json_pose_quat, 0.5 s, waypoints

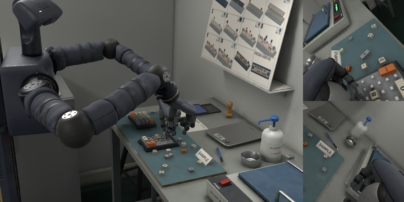R 506 -344 222, -8 -2 -100, 97 21 -9, 12, tips 15 28 124, 15 66 126, 6 43 74, -10 40 66, -21 39 60. L 552 -21 66, -2 -1 -100, -28 96 0, 6, tips 15 -32 124, 16 -61 125, 7 -44 73, -10 -40 65, -21 -39 58. Base. Camera 143 -1485 793, 21 91 -36, 97 -23 1
{"right": {"position": [0.506, -0.344, 0.222], "rotation": [0.028, -0.626, -0.778, 0.033], "gripper": 0.012, "thumb": [0.015, 0.028, 0.124], "index": [0.015, 0.066, 0.126], "middle": [0.006, 0.043, 0.074], "ring": [-0.010, 0.040, 0.066], "little": [-0.021, 0.039, 0.060]}, "left": {"position": [0.552, -0.021, 0.066], "rotation": [0.008, 0.140, -0.990, 0.003], "gripper": 0.006, "thumb": [0.015, -0.032, 0.124], "index": [0.016, -0.061, 0.125], "middle": [0.007, -0.044, 0.073], "ring": [-0.010, -0.040, 0.065], "little": [-0.021, -0.039, 0.058]}, "base": [0.000, 0.000, 0.000]}

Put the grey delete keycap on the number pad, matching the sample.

{"right": {"position": [0.506, -0.344, 0.223], "gripper": 0.011, "index": [0.014, 0.065, 0.126], "middle": [0.006, 0.043, 0.075], "ring": [-0.010, 0.040, 0.067]}, "left": {"position": [0.567, -0.046, 0.058], "rotation": [0.010, 0.081, -0.997, 0.004], "gripper": 0.003, "thumb": [0.016, -0.034, 0.124], "index": [0.016, -0.060, 0.125], "little": [-0.021, -0.039, 0.059]}}
